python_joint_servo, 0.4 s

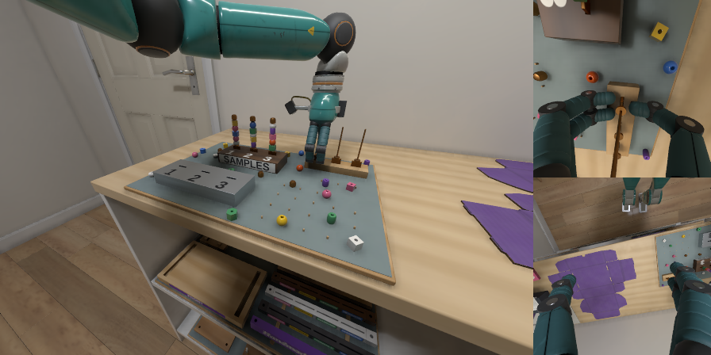R joints 134 73 -67 108 127 -110 -16, 370 -172 388, 0 0 -100, 0 100 0, 126, tips 0 -75 146, 12 74 147, -12 74 147. L joints 87 47 -62 76 -98 90 57, 569 170 24, -6 -3 -100, 98 19 -6, 16, tips 0 17 128, 12 -16 130, -12 -16 130. Torso joints 431. Base. Head 34 29. Camera 178 51 193, 73 49 -48, 56 -83 0
right.servo_j([2.334, 1.272, -1.163, 1.880, 2.224, -1.912, -0.284])
right.gripper.move(0.126)
right.move_thumb(0.000, -0.075, 0.146)
right.move_index(0.012, 0.074, 0.147)
right.move_middle(-0.012, 0.074, 0.147)
left.servo_j([1.516, 0.823, -1.086, 1.330, -1.712, 1.569, 0.998])
left.gripper.move(0.016)
left.move_thumb(0.000, 0.017, 0.128)
left.move_index(0.012, -0.016, 0.130)
left.move_middle(-0.012, -0.016, 0.130)
torso.move(0.431)
base.move(0.000, 0.000, 0.000)
head.move(0.593, 0.504)

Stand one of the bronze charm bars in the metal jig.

right.servo_j([2.335, 1.272, -1.163, 1.880, 2.224, -1.913, -0.283])
left.servo_j([1.515, 0.823, -1.086, 1.330, -1.711, 1.570, 0.998])
left.gripper.move(0.004)
left.move_thumb(0.000, 0.012, 0.130)
left.move_index(0.012, -0.008, 0.130)
left.move_middle(-0.012, -0.008, 0.130)
